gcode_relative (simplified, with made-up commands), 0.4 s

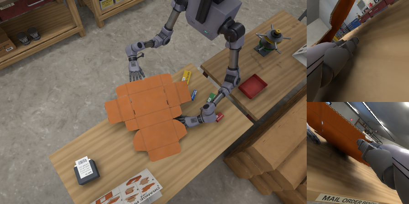R 577 -99 905, 28 44 -85, 46 71 53, 29, tips 56 104 75, 30 143 97, 5 152 104, -20 142 101, -44 119 89. L 530 351 753, 33 -24 -91, -75 52 -41, 29, tips 55 -104 75, 30 -143 97, 5 -153 102, -20 -145 97, -44 -119 89. Base. Camera 1093 516 2190, -33 -28 -90, -72 69 5

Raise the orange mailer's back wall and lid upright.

T1 G91 G1 X-7.7 Y-17.1 Z-76.0 A0.0 B0.0 C0.0 S29.7
T1 M100 (middle) 0.0 1.1 -1.9
T2 G91 G1 X27.1 Y-18.8 Z-0.7 A0.0 B0.0 C0.0 S29.0
